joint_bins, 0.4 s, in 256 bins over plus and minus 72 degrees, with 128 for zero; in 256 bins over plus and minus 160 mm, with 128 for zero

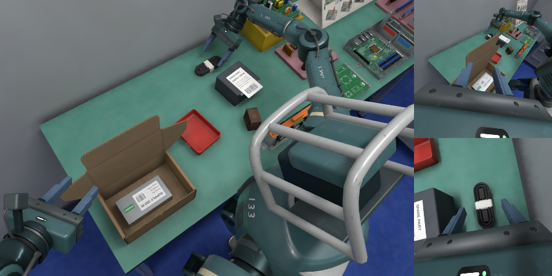R joints 89 60 -108 47 -39 78 -98, 533 -454 55, 16 59 -79, 97 -26 0, 79. L joints 56 50 -2 105 -67 98 -21, 418 236 361, 23 -84 -49, -96 -27 0, 46. Torso joints 375. Base. Camera 145 281 970, 20 -42 -89, -82 -57 9

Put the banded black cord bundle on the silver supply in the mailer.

127 128 128 128 128 127 128 184 128 128 128 128 128 128 128 108 128 128 128 128
